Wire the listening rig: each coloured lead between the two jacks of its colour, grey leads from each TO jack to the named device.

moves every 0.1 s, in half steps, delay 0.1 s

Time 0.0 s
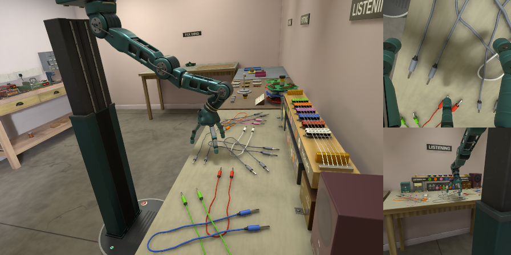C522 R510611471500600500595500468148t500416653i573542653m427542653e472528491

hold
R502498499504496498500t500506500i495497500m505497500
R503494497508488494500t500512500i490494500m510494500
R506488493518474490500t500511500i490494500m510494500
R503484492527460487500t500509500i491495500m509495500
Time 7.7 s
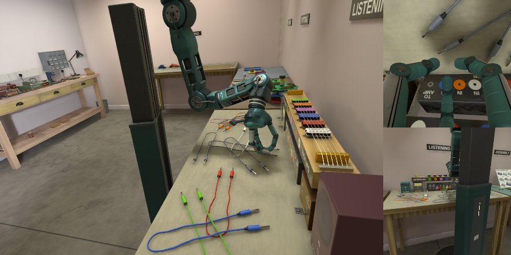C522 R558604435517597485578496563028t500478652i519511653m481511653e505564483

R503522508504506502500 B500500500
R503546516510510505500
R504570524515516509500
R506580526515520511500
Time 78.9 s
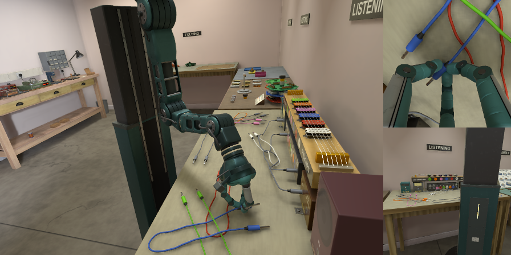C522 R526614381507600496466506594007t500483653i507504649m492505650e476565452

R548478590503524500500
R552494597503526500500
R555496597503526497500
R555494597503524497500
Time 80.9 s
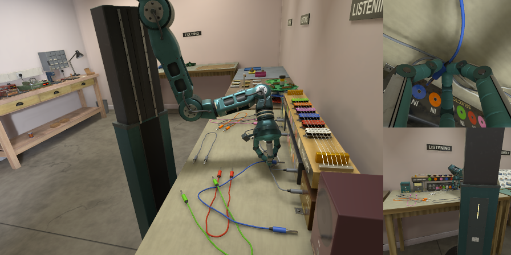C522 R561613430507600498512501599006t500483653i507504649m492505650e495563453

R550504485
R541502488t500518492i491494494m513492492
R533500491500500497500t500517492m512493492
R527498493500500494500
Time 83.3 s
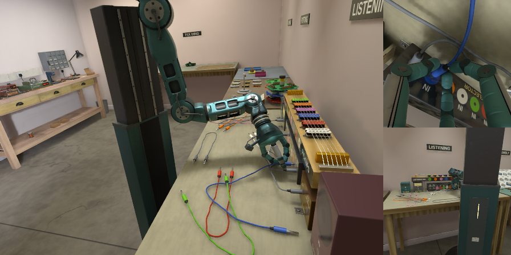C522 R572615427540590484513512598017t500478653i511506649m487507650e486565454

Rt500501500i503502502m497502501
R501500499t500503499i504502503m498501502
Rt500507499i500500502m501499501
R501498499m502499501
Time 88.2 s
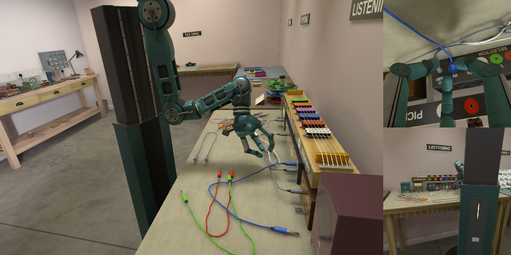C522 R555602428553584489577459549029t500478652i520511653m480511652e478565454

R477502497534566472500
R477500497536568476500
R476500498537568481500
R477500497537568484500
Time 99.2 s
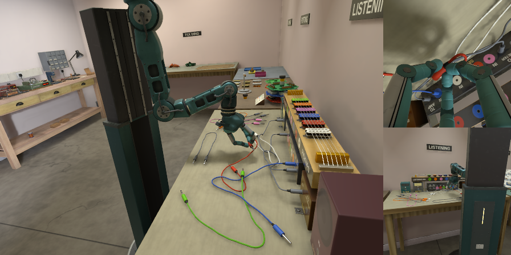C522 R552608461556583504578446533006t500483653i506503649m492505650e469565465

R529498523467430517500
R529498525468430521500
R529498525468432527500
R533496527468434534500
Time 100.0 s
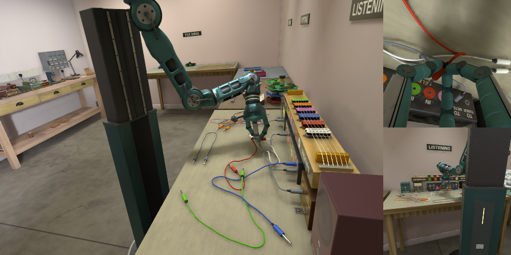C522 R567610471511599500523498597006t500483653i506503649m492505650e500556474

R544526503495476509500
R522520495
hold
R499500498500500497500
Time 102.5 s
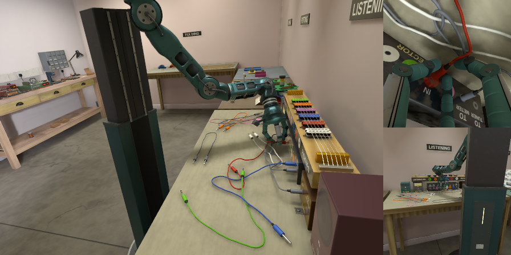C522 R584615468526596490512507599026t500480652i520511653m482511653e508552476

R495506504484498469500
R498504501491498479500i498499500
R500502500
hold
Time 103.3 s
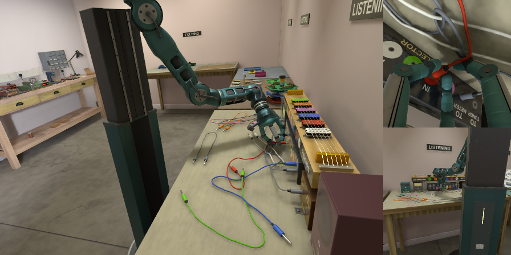C522 R584615468537591483514512598018t500482653i514508653m485509653e503555477

R501500502501502502500t500499500i495497500m505497500
Ri495497500m505497500
Ri495497500m505497500
Ri495497499m501500499
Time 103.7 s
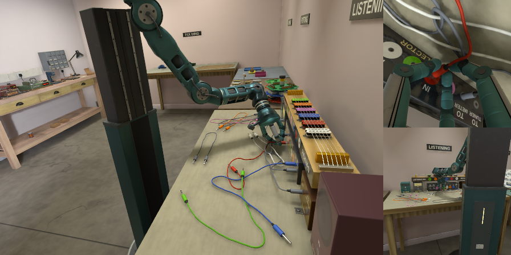C522 R584615468537592483515512598013t500480653i510506653m489506654e503554477

Rt500505498i494497497m506496497
R503500497500496500500t500514494i484491489m517490489
R507500496500494503500t500522488i475486480m526485480
R512500495t500522488
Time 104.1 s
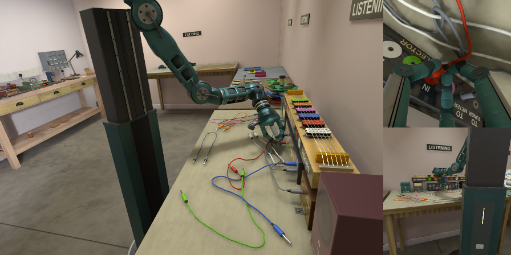C522 R585615468536592484513512598007t500481652i507504651m492505652e503554477

R519500495500498500500t500523487i476486480m525485480
R523500494t500524487i474485479m526485479
R526500494
R521500493
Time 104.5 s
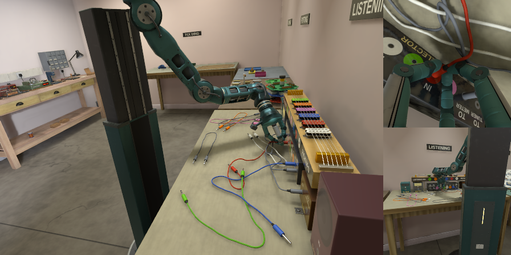C522 R587615468536592484512512599007t500481652i506504651m493504651e505553477

hold
R509498498
hold
hold
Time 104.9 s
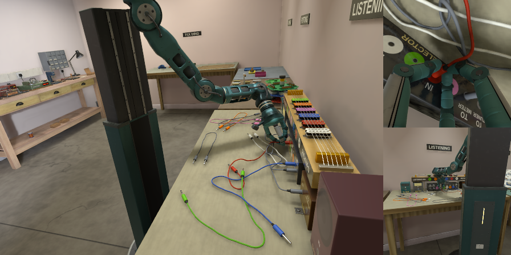C522 R588615467536592484512512599007t500481652i506504651m493504651e507552477

R515500496
R519500495
hold
R519500495
hold
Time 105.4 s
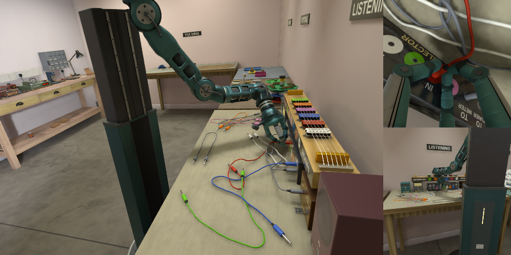C522 R588616467535592484512512599007t500481652i506504651m493504651e508552477

hold
hold
hold
hold
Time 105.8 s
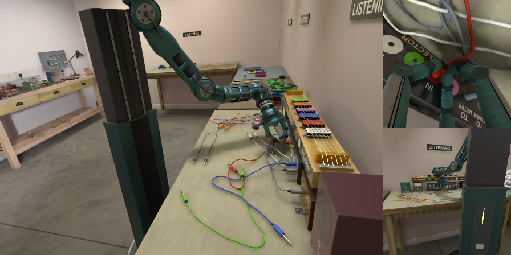C522 R588616467535592484512512599007t500481652i507504651m493504651e508551477

hold
Rt500514494i485491490m515491490
R517500496t500501499i498499499m502499499
R509500498t500499500i501500500m499500500
R500500500500500500500t500499500i501500500m499501500
R493498501t500499500i501500499m498501500
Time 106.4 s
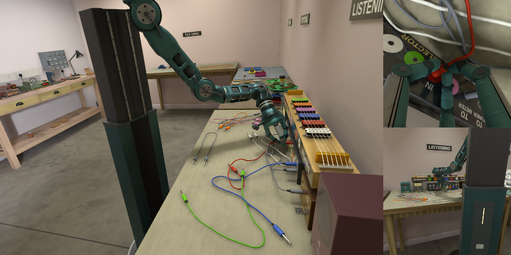C522 R588615467536592484512512599011t500479653i509505652m492505651e507552477

R488490502t500498499i501501499m497501500
R474470506500502500500t500495499i509505500m490506500
R459450510500508500500i512507501m490506501
R448444507509526498500t500498501m492504501
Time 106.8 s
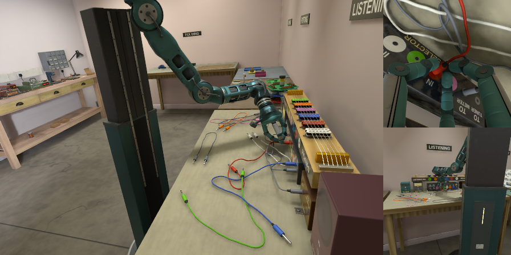C522 R583610468535592484515512598025t500474652i515509652m484509651e502555477

R446450498519544495500t500502501i505503501
R453468484531556487500t500504500i501500500
R461486475537562479500t500503500
R469496471541562471500
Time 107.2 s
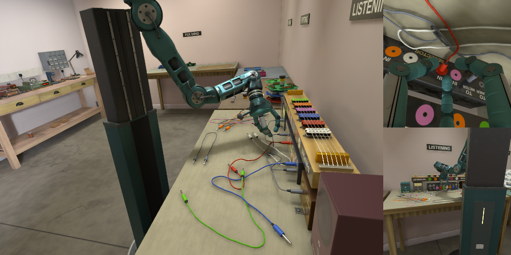C522 R574603467538592488548491587029t500477652i520512652m481511652e496558473

R471500472540558464500
R473502473540558464500
R475502476541560468500
R479502478541564474500
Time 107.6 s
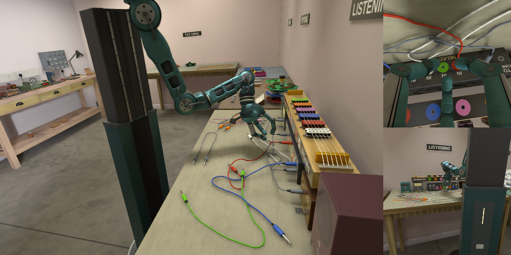C522 R568602461556582494572455553029t500477653i520511652m481511652e485562467

R481502480542564478500
R481502480541566484500
R481500480542566488500
R481500480542568491500
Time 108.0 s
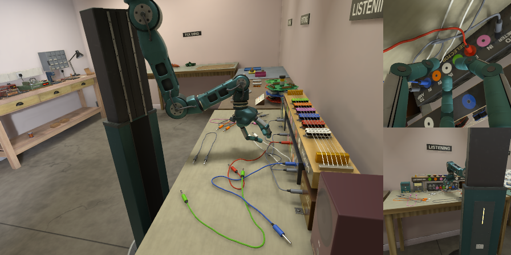C522 R565602457563577489578437500029t500477653i520511652m481511652e479564465

R481502480540568495500
R482500478541568500500
R482500478542568504500
R482500478542570507500
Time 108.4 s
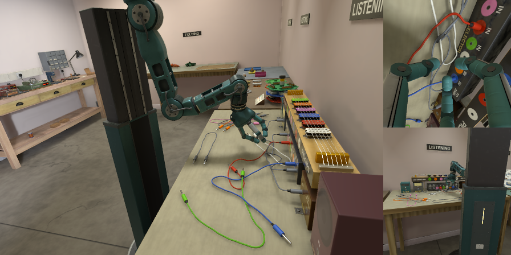C522 R560603453556581483564444447029t500477653i520511652m481511652e477564463

R482500478540568511500
R481500477541568515500
R481500474541566518500
R480500473539566522500
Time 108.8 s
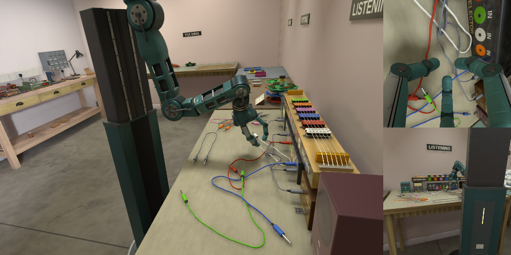C522 R556603448539591485532471410029t500478653i520511652m481511652e479564460

R479500471539566525500
R477500469536566525500
R476500471531568521500
R474500472524572514500
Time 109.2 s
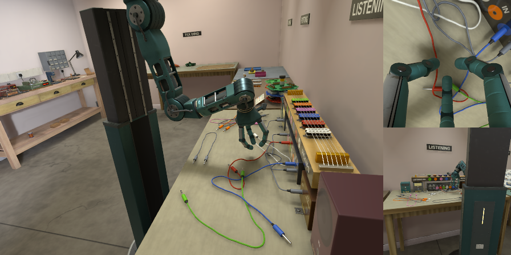C522 R551603442519598495489497401029t500478653i520511652m481511652e481563456

R476500474519578507500
R474502475517580504500
R475502476514578504500
R477502475512578505500
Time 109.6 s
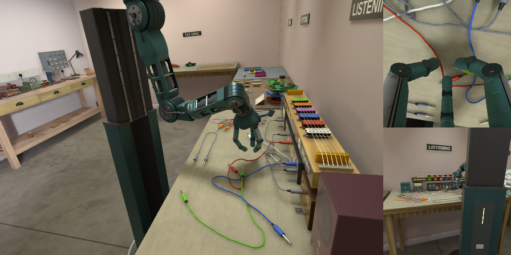C522 R546603437513599500438508422029t500478653i520511652m481511652e474564458

R477500475512578505500
R477500475509580505500
R478502477509578505500
R479502478508574506500
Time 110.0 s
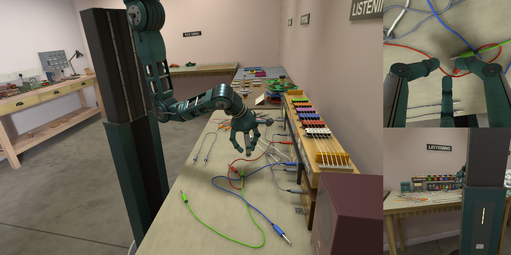C522 R541603432509600502406509468029t500478653i520511652m481511652e467565462

R481500480508568506500
R484500484507556505500
R487500487504542502500
R494500492501522502500
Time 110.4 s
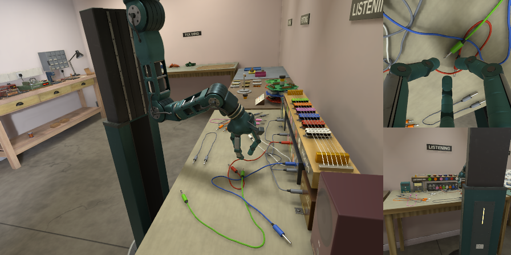C522 R538604429507600504401507509029t500478653i520511652m481511652e464565464

hold
hold
R501504502498490501500
R503508500500476503500
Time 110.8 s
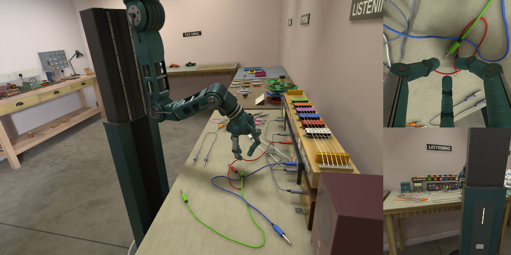C522 R537604428506600503401506510029t500478653i520511652m481511652e464565464

R504514502501456504500
R507520502499440506500
R509528505501428507500
R509536505502428506500
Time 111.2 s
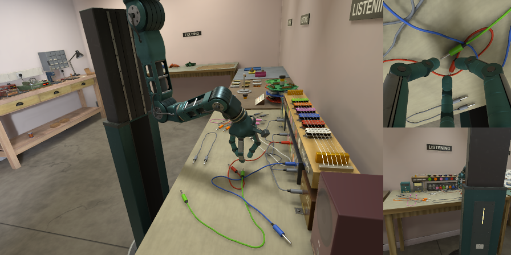C522 R538608429501600505404502471029t500478653i520511652m481511652e470565460

R507552505504440505500
R502568506503456503500
R501562504501476502500
R500544503
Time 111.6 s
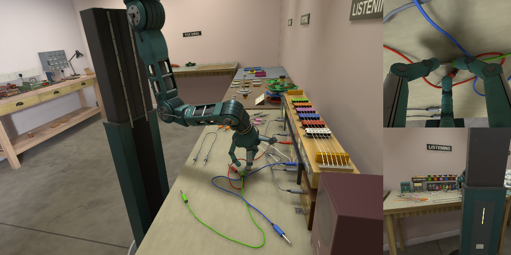C522 R539620430496600506419500442029t500478653i520511652m481511652e474564456

R498522501
hold
Ri500500501
hold
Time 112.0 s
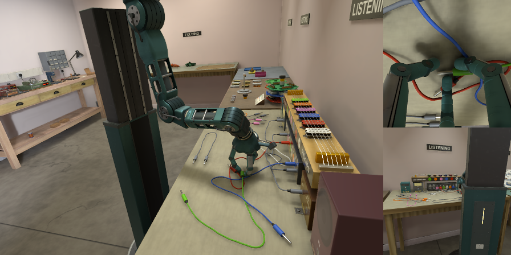C522 R539622430497600506419501442028t500478653i519511652m481511652e474564456

Rt500503500i499500501m502499500
Rt500505500i497498501m504498501
R498506501t500505500
Rt500505500i496498500m504498500
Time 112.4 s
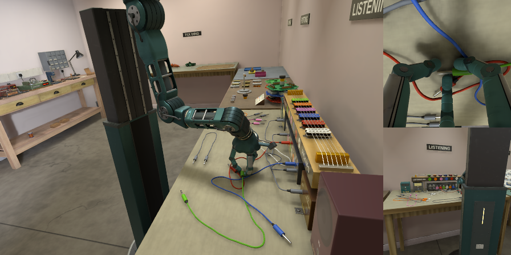C522 R539622430497600505419501442022t500482653i517510652m483510653e474564456

Rt500505500i496498500m505497499
Rt500505500m501499499
Rt500505500i497498501
Rt500505500i496498501
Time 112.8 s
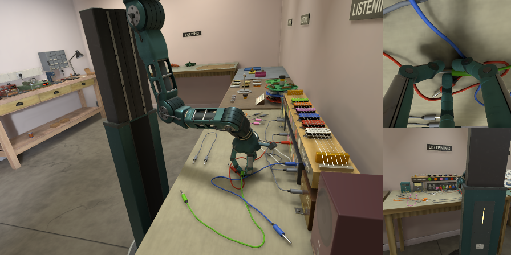C522 R540622430497600505419501442015t500487653i515509652m485508653e474564456

Rt500505500
Rt500505500i496497500
Rt500505500i495497500
Rt500505500i495497500
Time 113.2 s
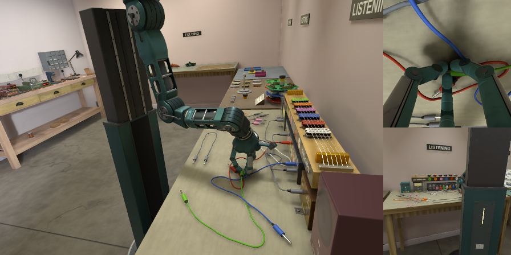C522 R540622429497600505419501442009t500494653i512507653m484509653e474564456

Rt500506500i495497500
Ri495497500
Ri494497499
Ri494496499
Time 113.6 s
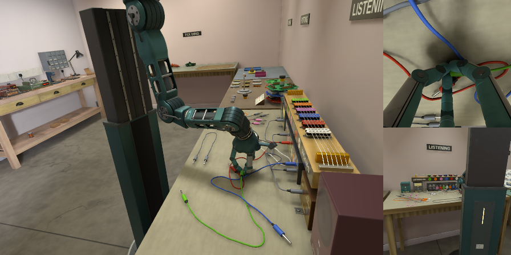C522 R540622429497600505419501442006t500497654i510506654m484509653e474564456

R497510505i493496499
R497512505
Ri492496498m501500500
Rt500503498i492495498
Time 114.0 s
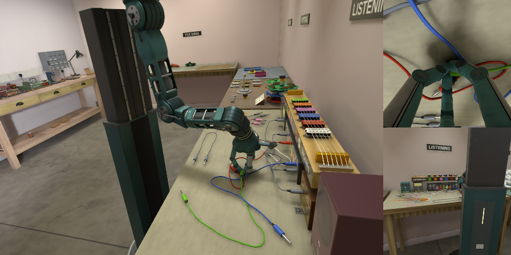C522 R540622429497600505419501442005t500496654i509505655m484509653e474564456

Ri493496498
R496514508t500509495i489493493m508495496
hold
Rt500507496i492495495m505497497
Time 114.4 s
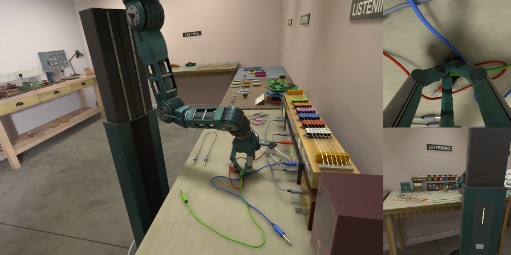C522 R540622429497600505419501442003t500497654i509505654m486508652e474564456

R498510507t500505497m503498499
R506506513t500508496i488493494m506497497
R514502520
R524500526
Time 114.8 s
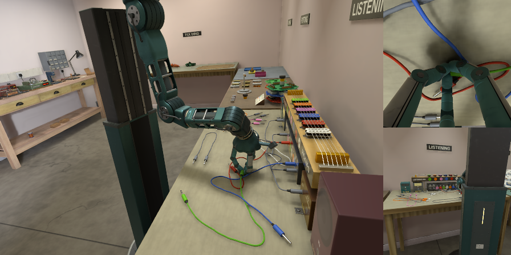C522 R540622431497600505419500442003t500498653i509505654m486508651e475564456

R531502529m505497498
R534502529
R536502528
R536502528
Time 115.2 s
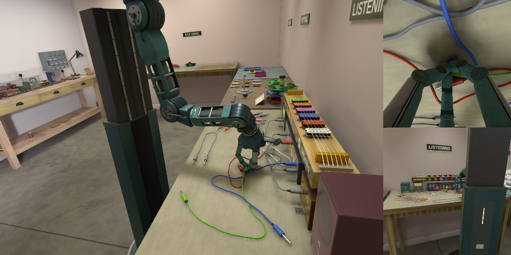C522 R546622436496600506419500442001t500498653i509505654m488507650e477564456

R536502528
R533502527
R528502524
R517502514
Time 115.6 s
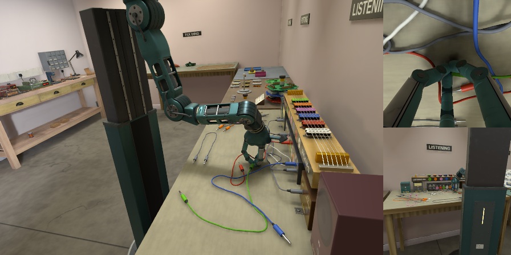C522 R554622442496600506419500442001t500498653i509505654m488507651e482563456

hold
hold
hold
Rt500505497i490494495m502499499
R498502501t500495499i498499497m498501501
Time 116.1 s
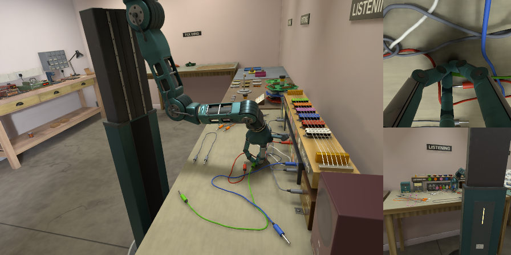C522 R555622442496600506419500442001t500498653i509505654m488507651e482563456

Rt500484499i507504498m494504501
R500502500t500484499i510506499m492504502
Rt500482500m493504502
R502496499t500486500
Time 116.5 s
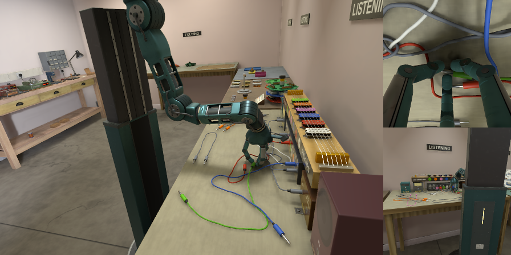C522 R555622442496600506419500442023t500482652i517510653m482511652e482563456

R500492500t500490500i503502500m499501500
R501484502502494499500t500494500
R498468504502480499500
R498452507500464497500t500499501
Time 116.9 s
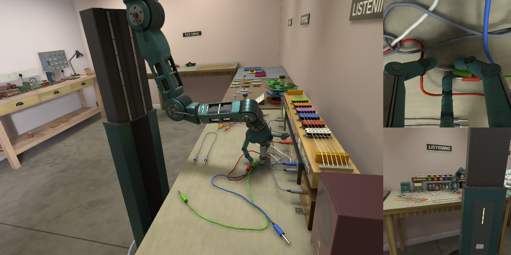C522 R554618443497600506422501437032t500472652i520511653m481511652e483563456

R494458515502444496500t500501501
R491474520502430496500t500503501
R489486525502422496500t500503500
R489492525499420493500t500504500
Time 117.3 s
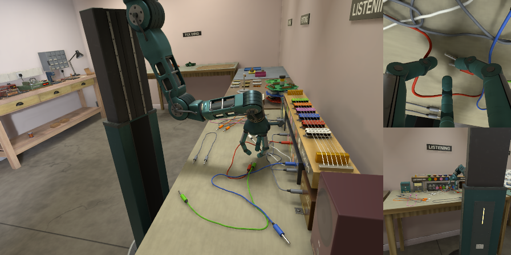C522 R553612446497600505458504409031t500475653i520511653m481511652e487561454

R489494527496424485500
R486494530489428478500t500502500
R483494532480434467500
R481494531474438459500
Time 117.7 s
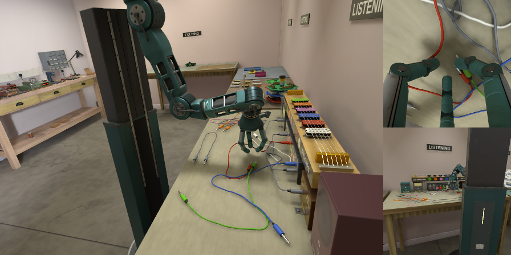C522 R551611452512599499509498400029t500478653i520511653m481511652e484562457

R482494528470438460500
R485494526468436464500
R488496523467434470500
R490496519468434474500
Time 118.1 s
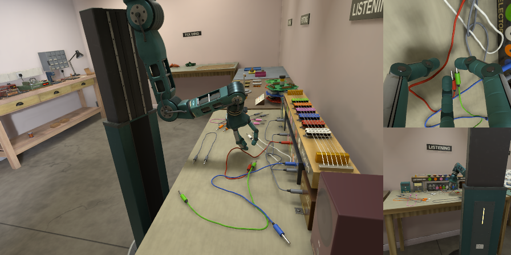C522 R548609457540591489548469418029t500478653i520511653m481511652e470565463

R490496519468432477500
R490496519468430480500
R490496519467428486500
R491496518467426488500
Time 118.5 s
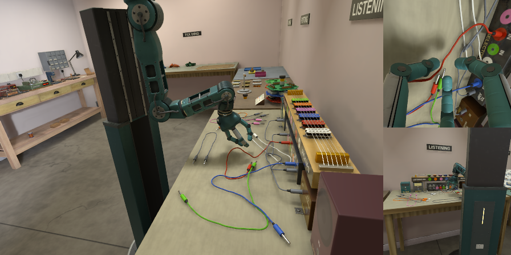C522 R546608461557582494573446458029t500478653i520511653m481511652e462565465

R491496518468426493500
R491496518468426496500
R491494518469428497500
R491494518470426501500
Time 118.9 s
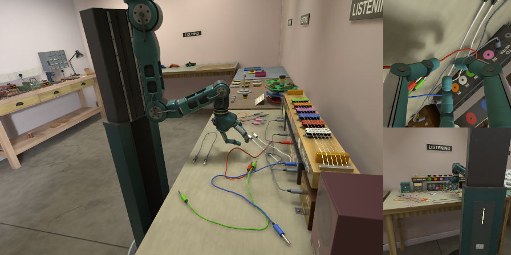C522 R544607465560579507578439513029t500478653i520511653m481511652e459565465

R491494518468426506500
R494494518467426507500
R494494521468428508500
R494494521469428513500
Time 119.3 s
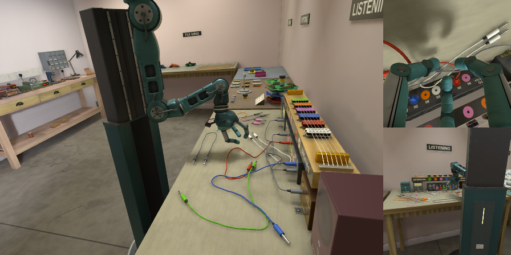C522 R543606469550585518560451563029t500478653i520511653m481511652e461565465

R492494522469428516500
R491494523468428518500
R490492526468430521500
R492492528469430523500
